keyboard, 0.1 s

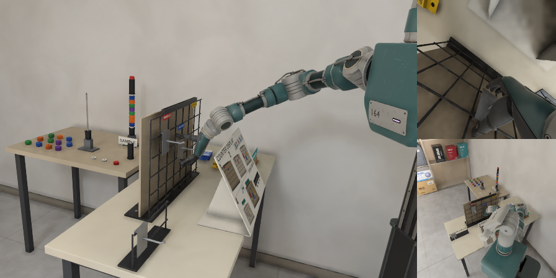R -80 422 1226, -91 25 32, 23 97 -9, 93, tips 15 -7 125, 21 101 125, 4 101 125, -13 102 121, -27 98 106. Base. Camera 623, 2 29 96, 100 -7 0

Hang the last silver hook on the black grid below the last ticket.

> d1 s1 thumb 0 -1 0
